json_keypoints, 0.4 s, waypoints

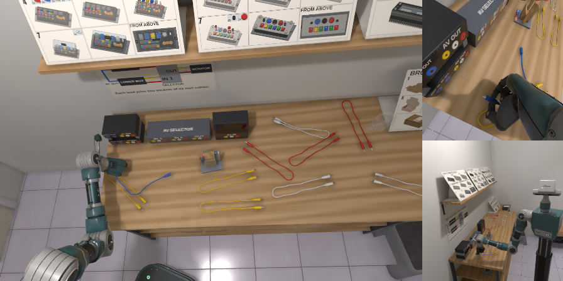R 304 -558 52, 46 -2 -89, -84 -35 -42, 1, tips 18 34 106, 19 56 108, 6 45 62, -10 43 55, -22 42 51. Base. Camera -389 -351 1276, 24 -35 -91, -92 -37 -10
{"arm": {"points": [249.6, -555.8, 159.0, 313.0, -554.6, 56.6, 295.6, -562.0, 47.9], "thumb": [17.8, 34.3, 106.5], "index": [18.6, 55.6, 107.8], "middle": [6.4, 44.7, 62.5], "ring": [-9.7, 43.2, 55.4], "little": [-22.1, 41.8, 50.9]}, "base": [0.0, 0.0, 0.000]}

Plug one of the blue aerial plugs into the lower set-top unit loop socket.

{"arm": {"points": [248.4, -556.3, 160.2, 311.7, -555.2, 57.7, 294.7, -562.4, 49.2], "thumb": [19.0, 40.0, 104.1], "index": [20.3, 50.5, 104.9], "middle": [6.4, 44.4, 62.6], "ring": [-9.8, 43.4, 55.3], "little": [-21.7, 41.8, 51.0]}, "base": [0.0, 0.1, 0.000]}
